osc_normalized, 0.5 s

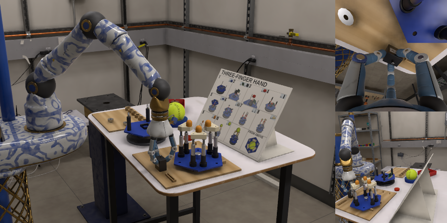R 382 -381 50, -1 1 -100, -1 -100 -1, 29, tips 0 -22 146, 20 11 146, -20 11 147. Base. Camera -172 -1566 650, 42 85 -31, 89 -45 -1

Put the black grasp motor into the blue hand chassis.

[-0.019, 0.215, 0.259, 0.000, 0.000, 0.000, 0.84, 0.000, 0.043, -0.023, -0.053, -0.024, -0.033, 0.055, -0.030, -0.038, 0.000, 0.000, 0.000]
